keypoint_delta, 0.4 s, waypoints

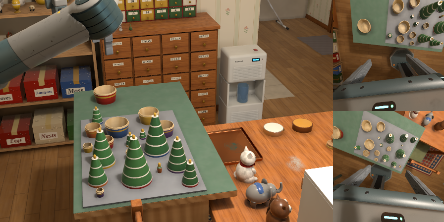R -222 468 1357, 0 100 0, 43 0 -90, 128. L -427 541 1664, 0 100 0, 43 0 -90, 128. Base. Camera 947, -1 47 88, 100 3 0

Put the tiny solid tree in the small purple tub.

R499499503500501499500500499 L499500502500500500500500500 B498487475
